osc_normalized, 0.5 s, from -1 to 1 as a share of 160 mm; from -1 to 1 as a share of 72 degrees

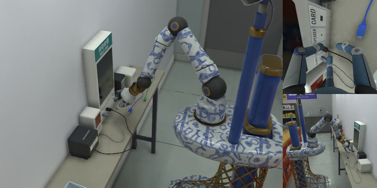R 565 -82 862, 62 -12 -78, -66 47 -59, 39, tips 0 -28 147, 24 13 147, -24 14 146. Base. Camera 64 1328 1977, 21 -79 -57, -97 -26 0

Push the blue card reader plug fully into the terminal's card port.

[-0.055, -0.099, 0.019, 0.149, 0.089, -0.225, 0.45, 0.000, 0.000, 0.000, 0.000, 0.000, 0.000, 0.000, 0.000, 0.000, 0.000, 0.000, 0.000]
